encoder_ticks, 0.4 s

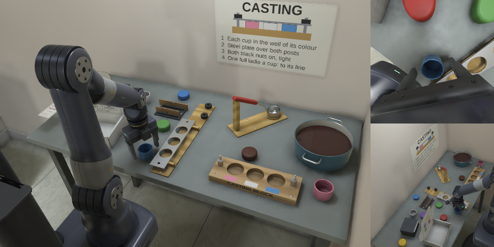R joints -7 12 118 0 49 -55, 344 37 34, 1 0 -100, 89 -45 1, 84. Torso joints 402. Base. Camera -336 -528 824, 68 39 -62, 42 -90 -10
1964,2189,3393,2046,2605,1417,84,402,0,0,2048

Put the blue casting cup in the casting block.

1963,2193,3395,2046,2599,1418,84,402,0,0,2048
